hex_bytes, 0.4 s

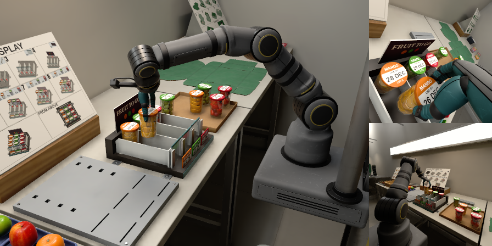R -100 447 953, 0 100 0, 7 0 100, 46, tips 12 9 104, 18 67 105, 3 68 105. Base. Camera 1401, 1 45 89, 100 -2 0

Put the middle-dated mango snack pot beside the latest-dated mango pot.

81D7F99B27C38197E49CB800800800800800800800800800800800800
